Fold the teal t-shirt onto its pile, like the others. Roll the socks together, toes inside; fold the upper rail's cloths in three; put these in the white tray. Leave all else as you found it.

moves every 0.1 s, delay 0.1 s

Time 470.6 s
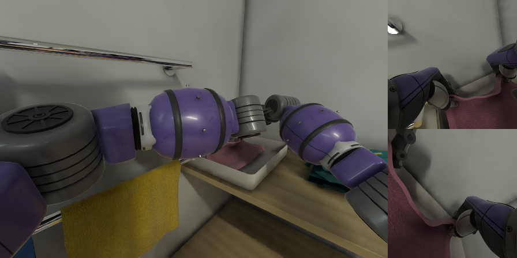C515 R544549407505585552441461571000t515539626i523550626m508551626r490543556e570540298 L514546374505585552559540430000t514464626i523451625m507451626r490457555e459520297 E500515

R506503494496500497500 L508504492496500497500
R506502494497500498500 L508504493496500497500
R506504494497500497500 L508505494496500497500
R506504495496500497500 L507506494497500497500
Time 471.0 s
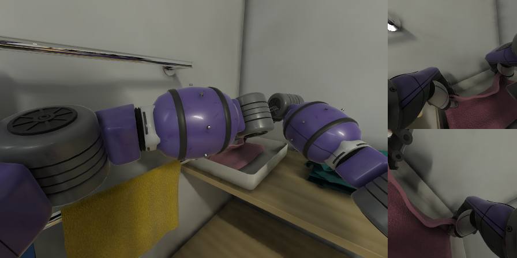C515 R547550404509587548439467572000t515539626i523550626m508551626r490543556e573540297 L518548371509588547561533428000t514464626i523451625m507451626r490457555e461520297 E500515

R506504495496500497500 L507506493497500497500e502498499
R505504495497500497500 L507505493496500497500e503499499
R506505495497500497500 L508505494496500497500e503500499
R506505495496500497500 L507508494496500497500e503504501
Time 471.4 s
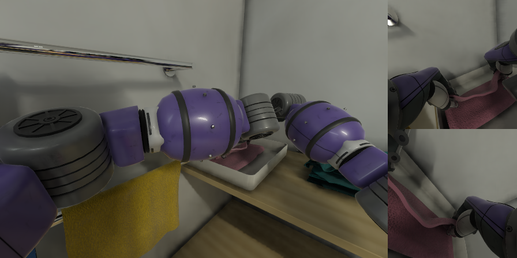C515 R549552402513589544438473574000t515539626i523550626m508551626r490543556e573540297 L520551368513589543562527426000t513464626i523451625m507451626r490457555e461521297 E500515

R505505495496500497500 L506508494496500497500
R505502496496500497500 L506505494497500497500
R505506495496500497500 L506508494497500498500
R505505495497500498500 L507508495497500498500
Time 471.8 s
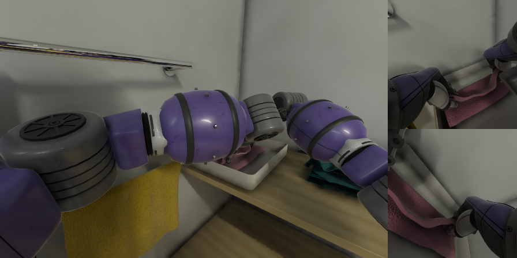C515 R552554400517591539437480575000t515539626i523550626m508551626r490543556e574539297 L523553365516591539563521425000t513464626i523451625m507451626r490457555e462522297 E500515

R505504496 L506507496
R504503497499500499500 L504504497499500499500
R502502498 L502502498
hold
